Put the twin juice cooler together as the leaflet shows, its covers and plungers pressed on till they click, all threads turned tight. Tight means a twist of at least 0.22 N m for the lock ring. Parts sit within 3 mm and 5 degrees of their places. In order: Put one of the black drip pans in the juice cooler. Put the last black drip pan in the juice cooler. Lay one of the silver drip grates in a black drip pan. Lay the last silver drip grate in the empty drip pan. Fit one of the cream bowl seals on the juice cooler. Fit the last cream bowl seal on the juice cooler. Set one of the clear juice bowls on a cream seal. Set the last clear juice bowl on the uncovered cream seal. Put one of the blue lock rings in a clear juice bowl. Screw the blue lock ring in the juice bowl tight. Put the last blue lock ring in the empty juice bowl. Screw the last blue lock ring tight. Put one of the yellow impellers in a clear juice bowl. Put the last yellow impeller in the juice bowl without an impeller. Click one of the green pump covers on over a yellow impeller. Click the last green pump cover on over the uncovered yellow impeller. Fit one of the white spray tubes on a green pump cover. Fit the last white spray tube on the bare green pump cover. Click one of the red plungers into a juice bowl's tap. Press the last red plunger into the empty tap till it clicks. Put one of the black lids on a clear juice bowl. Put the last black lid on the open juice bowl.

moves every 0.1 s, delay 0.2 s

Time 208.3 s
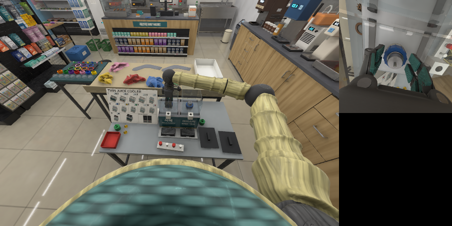C550 R499654408499600500486500401064e607590354 E501550

R500500500500448500500e499496501
R500500500500448500500e500493501
R499500500501448500500e500493501
R500501499501448499500e501496500
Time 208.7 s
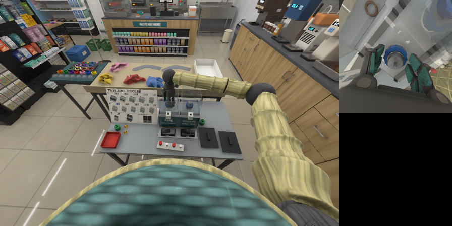C550 R499654408499600500550501413064e607588355 E501550

R500501499501448499500e498498501
R500501500500449500500
R500501500500450500500e499496501
R500500500501450500500
